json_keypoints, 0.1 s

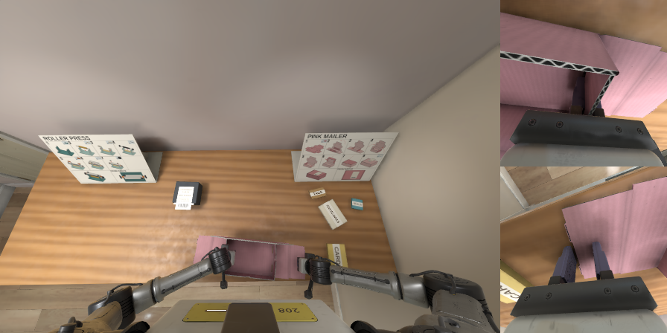R 78 -248 15, 0 9 -100, 10 99 9, 30. L 115 114 16, 0 0 -100, 10 99 0, 3. Base. Head 0 69. Camera 216 0 908, 36 0 -93, 0 -100 0
{"right": {"points": [77.9, -259.0, 134.1, 75.9, -273.3, 12.3, 80.9, -223.7, 16.7]}, "left": {"points": [114.1, 114.5, 135.9, 115.7, 125.4, 15.9, 113.4, 103.0, 15.9]}, "base": [0.0, 0.0, 0.000], "head": [-0.002, 1.198]}

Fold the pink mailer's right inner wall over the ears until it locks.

{"right": {"points": [79.7, -251.5, 132.1, 77.8, -266.0, 10.4, 82.8, -216.4, 14.7]}, "left": {"points": [117.1, 115.3, 127.8, 118.3, 125.0, 7.7, 116.3, 104.9, 7.8]}}
